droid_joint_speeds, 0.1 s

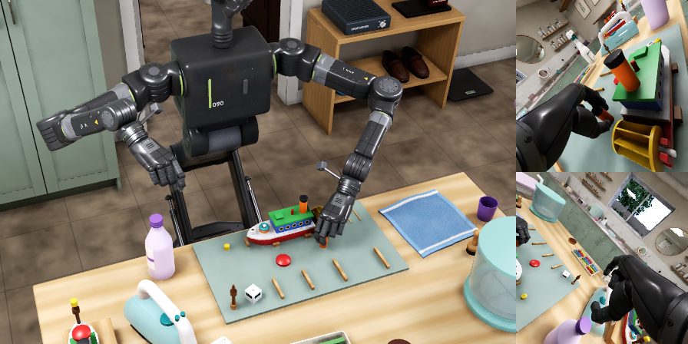R joints 77 72 -43 109 86 -66 11, 501 -306 302, 31 15 -94, 85 41 34, 39, tips 15 10 115, 15 84 116, 7 43 74, -10 40 66, -21 39 59. L joints 81 46 -93 92 91 -24 -12, 566 106 39, 19 -24 -95, -59 75 -31, 18, tips 15 -30 125, 24 -63 125, 6 -64 126, -10 -40 66, -21 -39 60. Torso joints 279. Base. Camera 1788 -595 1429, -71 29 -64, 37 93 1

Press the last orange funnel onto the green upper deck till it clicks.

[0.00, 0.00, 0.00, 0.00, 0.00, 0.00, 0.00, 0.59, 0.000, 0.000, 0.000, 0.000, 0.000, 0.000, 0.000, 0.000, 0.000, 0.000, 0.000, 0.000, 0.000, 0.000, 0.000, 0.00, 0.00, 0.00, 0.00, 0.00, 0.00, 0.00, 1.00, 0.010, -0.118, -0.049, -0.005, 0.062, -0.020, -0.005, 0.055, -0.029, 0.000, 0.000, -0.010, 0.005, 0.000, -0.011, 0.000, 0.000, 0.000, 0.00]
